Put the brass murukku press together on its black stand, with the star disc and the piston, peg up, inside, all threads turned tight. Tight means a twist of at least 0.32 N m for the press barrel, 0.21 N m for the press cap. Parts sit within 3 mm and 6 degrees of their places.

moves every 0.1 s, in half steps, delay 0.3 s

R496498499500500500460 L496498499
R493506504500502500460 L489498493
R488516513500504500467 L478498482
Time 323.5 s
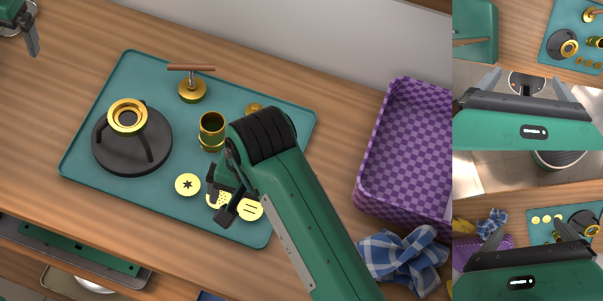C561 R512763370500600500405500532110e549723286 L409754440499600500595501469110e317713429

R477536531500514500500 L463496469499500498500
R466560549500526500500 L447494460
R459576559500536500500 L439494456
R455584564500542500500e493480587 L439494452
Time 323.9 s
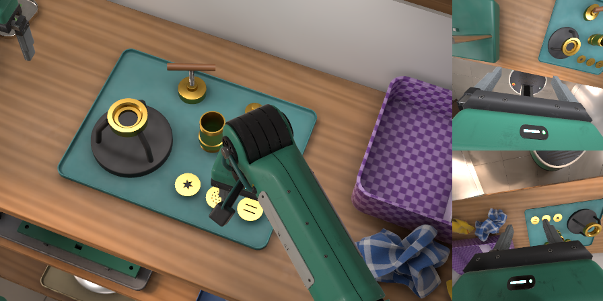C561 R510767373500600500407500537064e549722290 L405753437500600500595500469110e313714428

R455584564502544501500e487482592 L441494451
R455584564502544501500e484492597 L441494451
R457586565502544501500e478500602 L440494453
R457588567502544501500 L440494453
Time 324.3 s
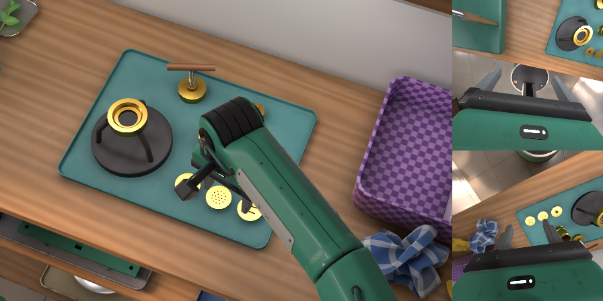C561 R501785387500600499422501563064e548718308 L392752427500600500595500469110e300714424

R457588565502544501500 L440494453e445502474
R458588561502542501500 L442494455e450498472
R462582554502538499500 L452496462
R469572545500532500500 L468496473
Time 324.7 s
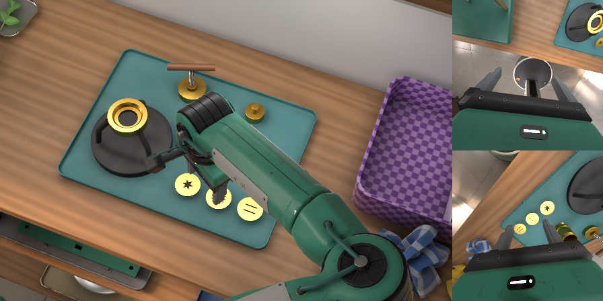C561 R492805402500600499447501585064e542719330 L379752417501600500595500469110e287715419

R479556532502520501500 L484498483
R489538516502510501500
R496520505 L499498496
hold
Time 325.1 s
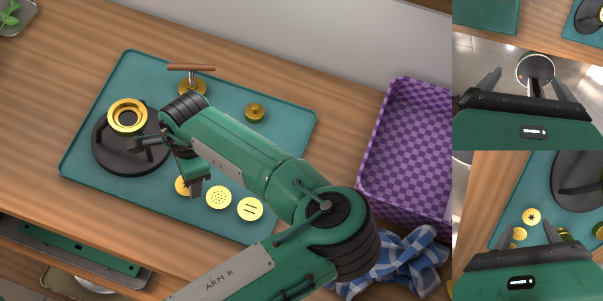C561 R485821412500600499467501595064e536726345 L371751411500600500595500469110e280715415

hold
hold
hold
hold
hold
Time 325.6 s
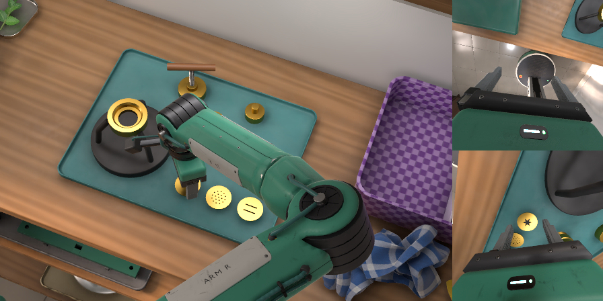C561 R485824413500600500469500595064e535727347 L371751411500600500595500469110e280715415

hold
R501496498 L499496496
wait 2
R499500498
R501514496
R503526497
R503526497
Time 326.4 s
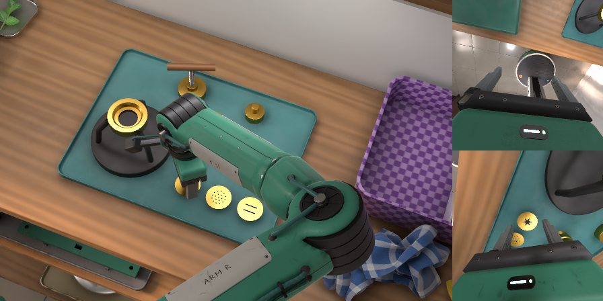C561 R485823413500600500469500595064e535727347 L371751410500600500595500469110e280715415

R501520498e495506509
R501512498
hold
hold
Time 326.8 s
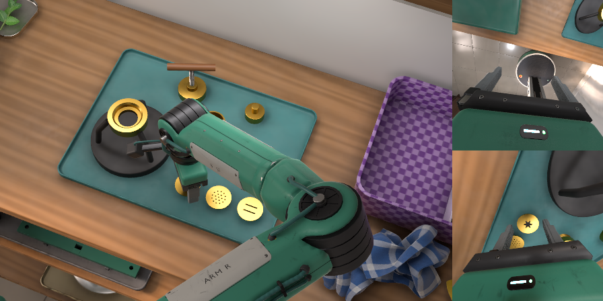C561 R486829413500600500469500595064e535729348 L371751410500600500595500469110e280715415

R499498498500502500478
hold
hold
hold
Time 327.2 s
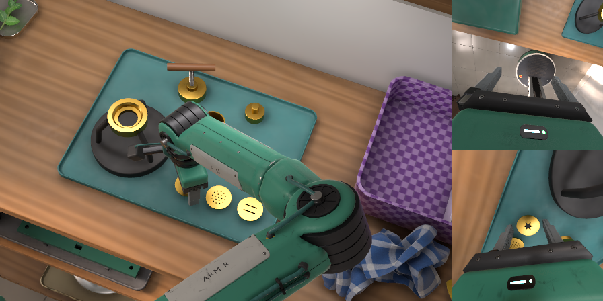C561 R486830413500600500469500595064e535729348 L371751410500600500595500469110e280715415

hold
R500498500502500501492
hold
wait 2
R499480498500498500500
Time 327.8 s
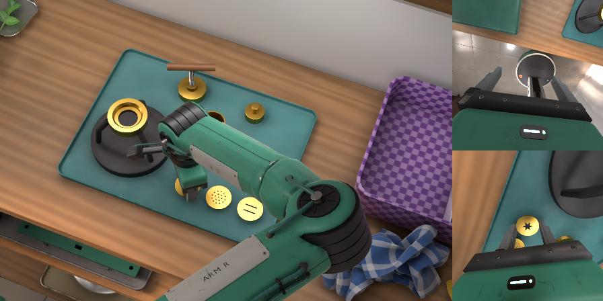C561 R486830413500600500470500595048e535730348 L371751410500600500595500469110e280715415

R498458499500496500500
R490426506500484500500
R479404515500470500490
R459400534501462498500e472454526
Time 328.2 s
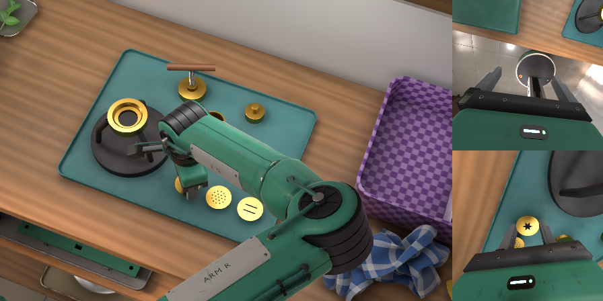C561 R485825413500600500468500595048e536728347 L371751411500600500595500469110e280715415

R440412552501460498500e455460552
R424434564500458500500e444476568
R416456570500460500500e436490576
R422474566500464500500e434500573
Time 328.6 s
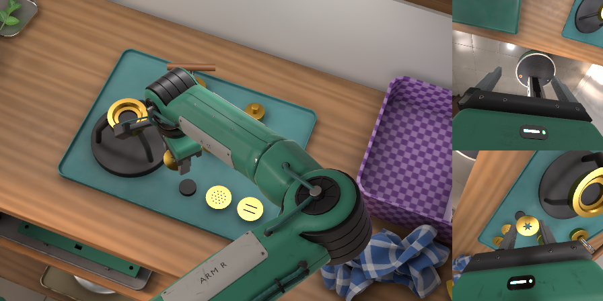C561 R477805420500600501445500583048e531718351 L371751410500600500595500469110e280715415

R433484554500470500500
R454492537502482501500
R471496523502492501500
hold
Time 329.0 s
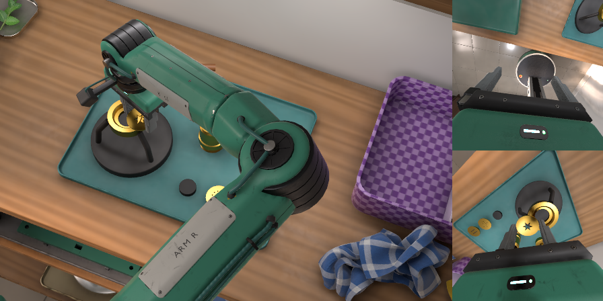C561 R460799435501600499424501565048e517717366 L371751411500600500595500469110e280715415

R498498499
hold
hold
hold
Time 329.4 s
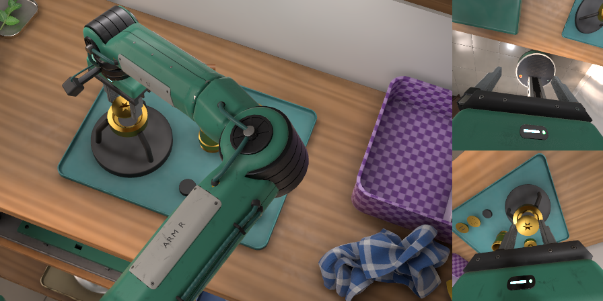C561 R456798438500600500422500562048e514718369 L371751410500600500595500469110e280715415

R502508501
R504518501502500499500
R502528501
R501530498
R501522498
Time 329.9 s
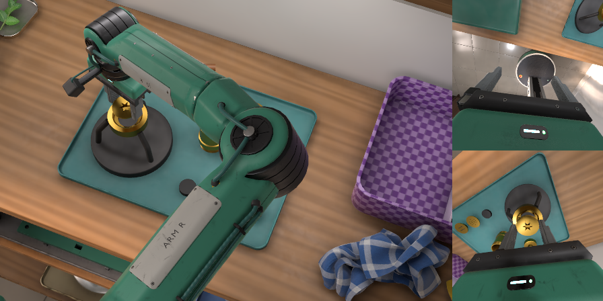C561 R457801438501600500422500562048e514719369 L371751410500600500595500469110e280715415

R501512498
R501504498
hold
hold
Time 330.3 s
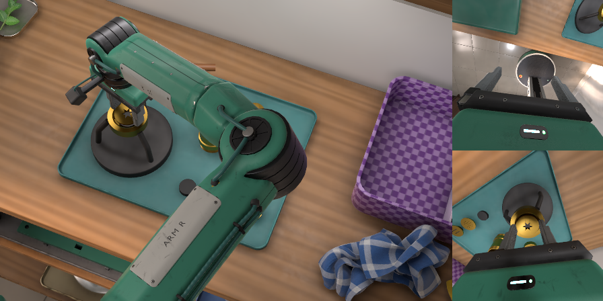C561 R457806439501600501422500562048e514722370 L371751411500600500595500469110e280715415

R501498498500500500510
hold
hold
hold
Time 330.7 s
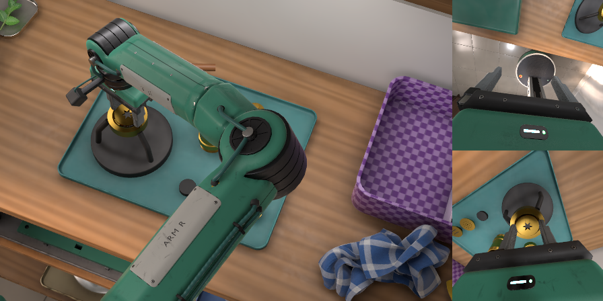C561 R457806439501600501422500562058e514722370 L371751410500600500595500469110e280715415

R503486497
R511476497500496500500
R534478497500486500500
R561486498500476500510e527502476
R585496499500466500500e536506468
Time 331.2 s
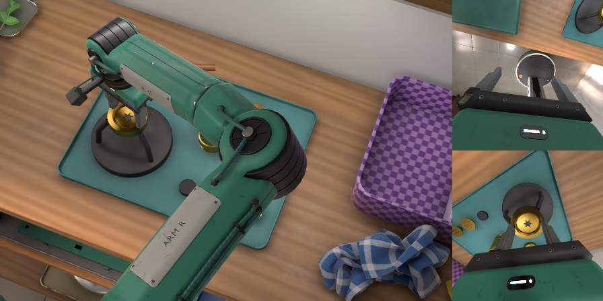C561 R457804439501600501421500562058e514721369 L371751411500600500595500469110e280715415

R600502498500458500500
R604504500500456500500
R602506499500458500500
R587510499501464498500
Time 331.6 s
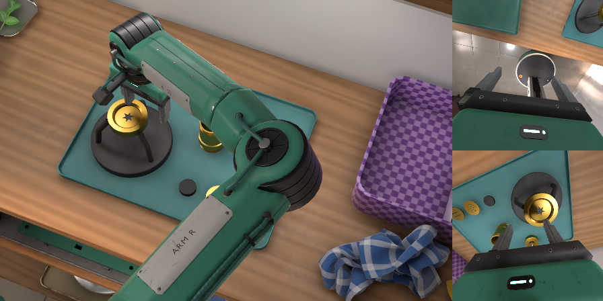C561 R472802439501600501410501544068e522722362 L371751410500600500595500469110e280715415

R569512498501470498500
R544512498501482498500
R525510499500492500500e503504497
hold
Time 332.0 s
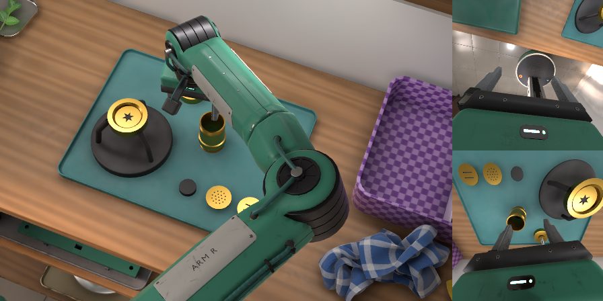C561 R492804439501600501401501515068e529726355 L371751410500600500595500469110e280715415

hold
hold
hold
R501498498
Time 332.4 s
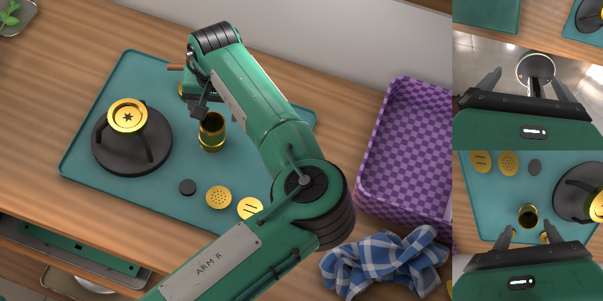C561 R497806439500600501400500509068e530727354 L371751410500600500595500469110e280715415

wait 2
R497518497
R497538497
R499556498
R499564498
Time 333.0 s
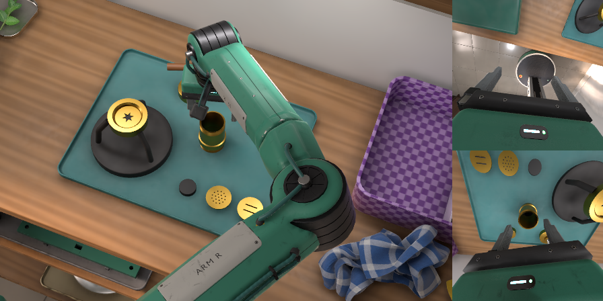C561 R497807439501600501400501509068e530727355 L371751410500600500595500469110e280715415

R499552496
R499528496
R499510498
hold
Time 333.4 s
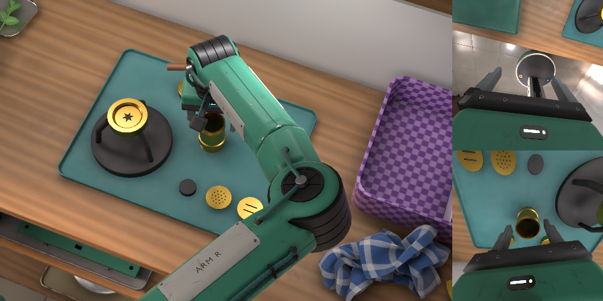C561 R497819439501600500400501509068e529734357 L371751411500600500595500469110e280715415

hold
R501498498500500500475
hold
hold
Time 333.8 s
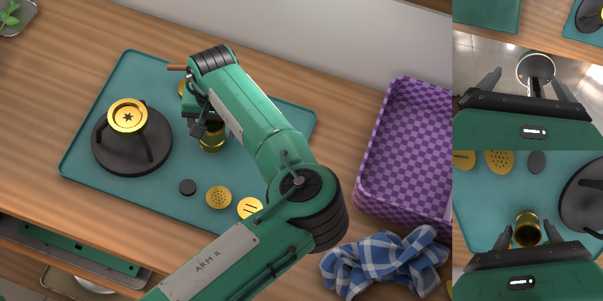C561 R497822439501600500400501509068e529735357 L371751410500600500595500469110e280715415

hold
hold
R501498498500500500492
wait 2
R501480498
R499456498500496500500
R484420500502484501500e497460497
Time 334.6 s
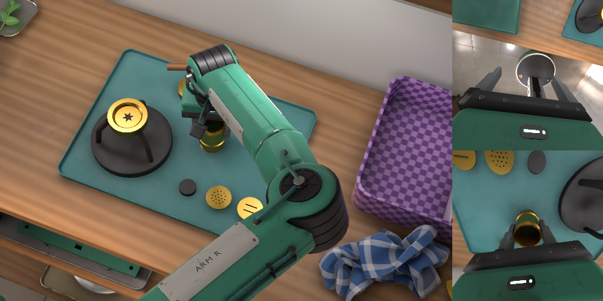C561 R497822439501600500400501509049e529735357 L371751410500600500595500469110e280715415

R466396497501472498500
R440394498501464498500
R413410499500460500500
R394434500500460500500
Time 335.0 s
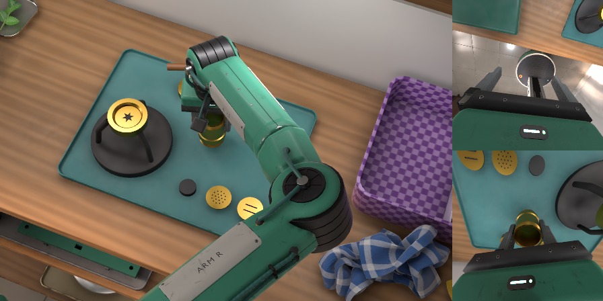C561 R495810439501600501400501501049e529727355 L372751410500600500595500469110e280715415

R386454500500462500500e455476544
R393470497500466500500e452482545
R407480497500472500500e456490540
R435492495499482502500e467498530
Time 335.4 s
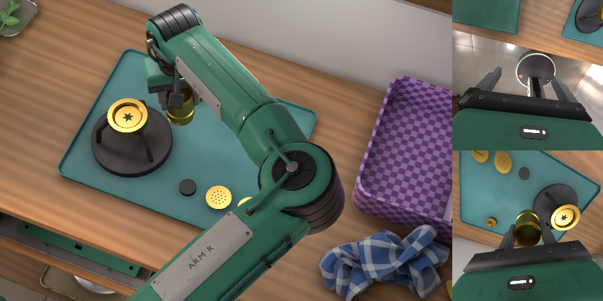C561 R475794438501600501404501472049e522720362 L371751410500600500595500469110e280715415

R460494495499492502500
R482496497
hold
hold
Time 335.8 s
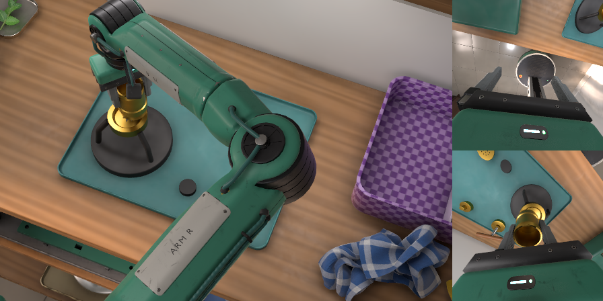C561 R458791438501600500411501455049e515718368 L371751411500600500595500469110e280715415

hold
hold
R501506498
R502518499
R502522499
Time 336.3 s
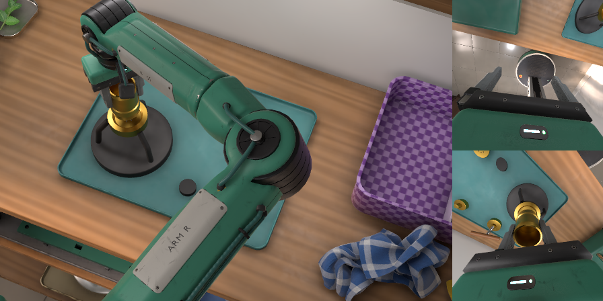C561 R456791438501600500411501455049e515718368 L371751411500600500595500469110e280715415

R501516496
R499512496
R501510498
R501504498
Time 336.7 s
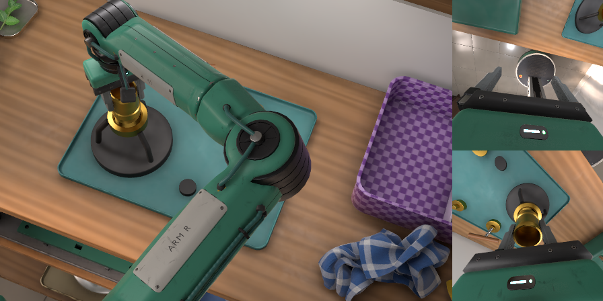C561 R457795439501600500411501455049e515720369 L371751411500600500595500469110e280715415

hold
hold
R501500498502538501500
R501500498502580501500e496490501
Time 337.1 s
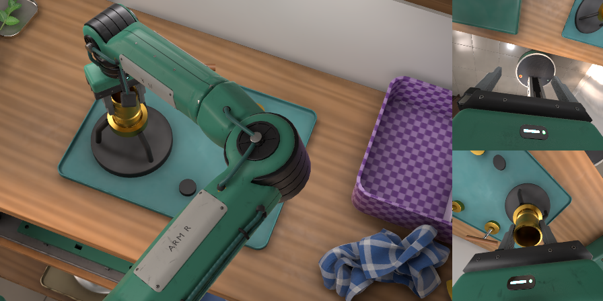C561 R456797438501600500411501455049e515721369 L371751410500600500595500469110e280715415

R501500498500600500500
R501500498500608500500
R501500498500610500500e488484505
R501500498500608500500
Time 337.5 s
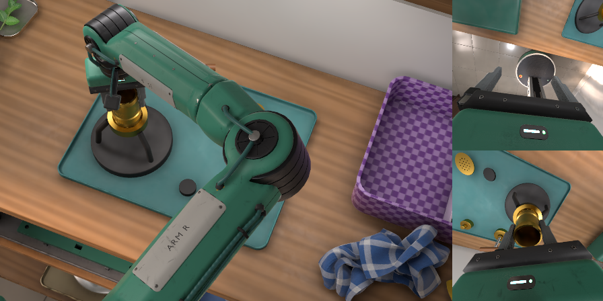C561 R456797438501600501400501503049e514719369 L371751410500600500595500469110e280715415

R501500498500608500500
R501500498500610500500e489484503
R501500498500612500500
R501500498500610500500e487482503
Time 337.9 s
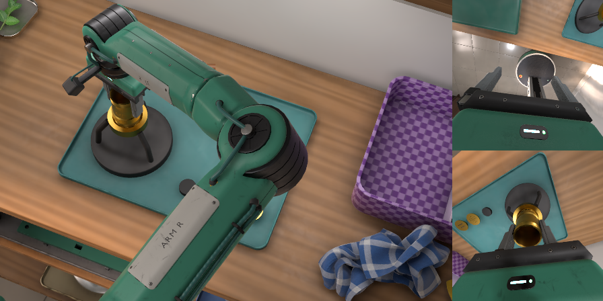C561 R456797438501600501434500575049e513716369 L371751410500600500595500469110e280715415

R501500498500610500500
R501500498502610501500
R501500498502610501500e484478504
R501500498502608501500
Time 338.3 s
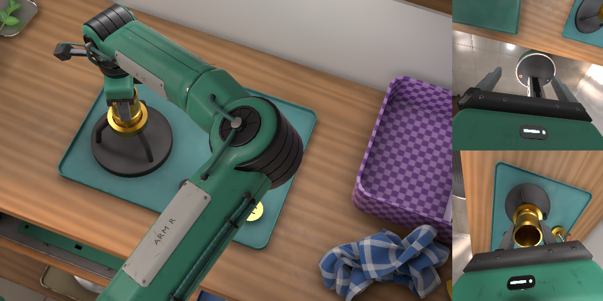C561 R457797438501600500513499599049e510711369 L371751410500600500595500469110e280715415

R499500498502608501500
R499500496500610500500e478476504
R499500496500610500500e489492503
R499500496500610500500
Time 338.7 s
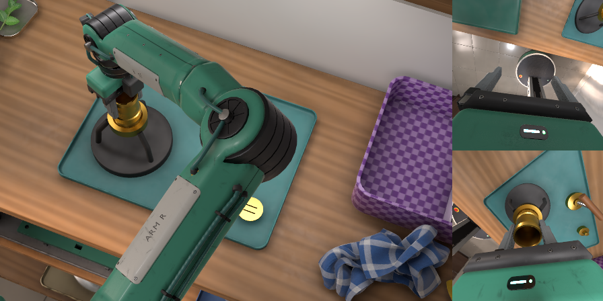C561 R457797438501600501582499558049e507706369 L371751410500600500595500469110e280715415

R499500496500610500500e496504505
R499500496500610500500e498508506
R499500496500610500500e501510504
R499500498500610500500e501508504
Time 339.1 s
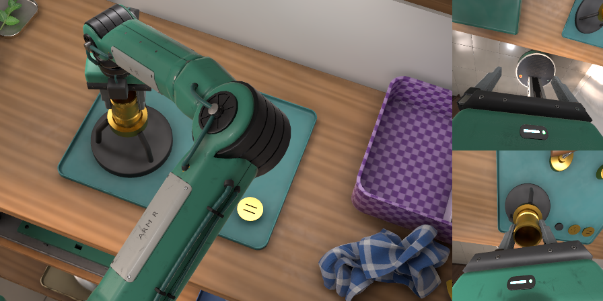C561 R457797438501600501597499478049e506703369 L371751411500600500595500469110e280715415

R499500498500608500500
R499500498500610500500e499506504
R499500498500610500500
R499500498500608500500
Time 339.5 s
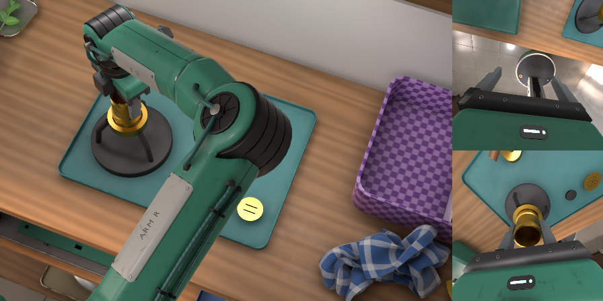C561 R457797438501600501549500413049e505703369 L371751410500600500595500469110e280715415

R499500498500602500500
R499500498500590500500
R499500498500554500500
R499500498500520500500
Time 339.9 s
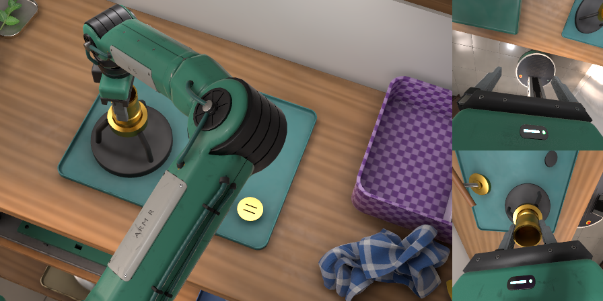C561 R457797438501600500470501405049e503700369 L371751410500600500595500469110e280715415

hold
hold
R499502498500498500517
hold
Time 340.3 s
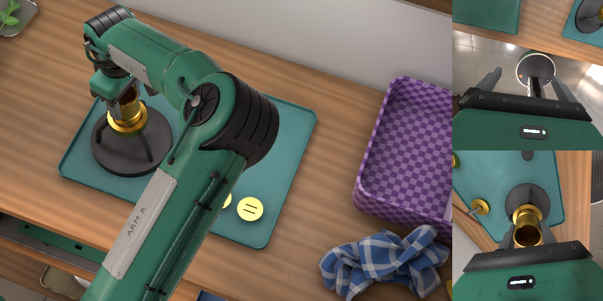C561 R457797438501600501447501415049e501699369 L371751410500600500595500469110e280715415

hold
R501498498
hold
hold
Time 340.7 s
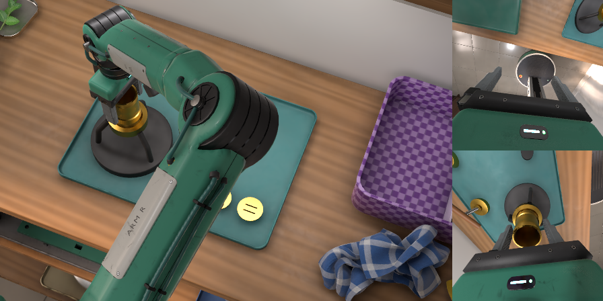C561 R456798438501600500447501415066e501699370 L371751411500600500595500469110e280715415

R501482498
R501464498
R503444497
R505436497
R520448503500494500500
R541472509500484500500
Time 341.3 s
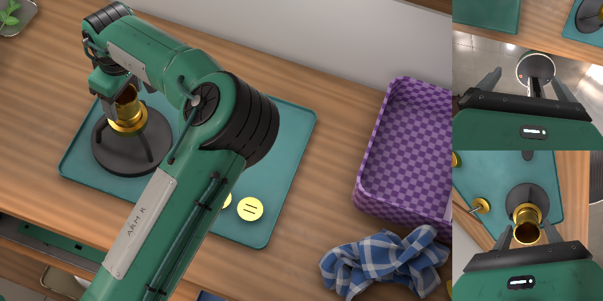C561 R456793438501600500447501415066e502696367 L371751411500600500595500469110e280715415

R568496517500470500500
R589516522500458500466
R599528523500450500500e550560493
R601532524502446501500
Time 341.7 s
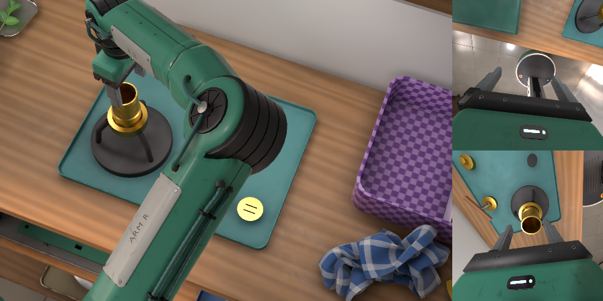C561 R462784440501600501455501411066e507696364 L371751410500600500595500469110e280715415

R601538524502446499500
R601540524501444498500
R599544523501444498500
R596548522501446498500
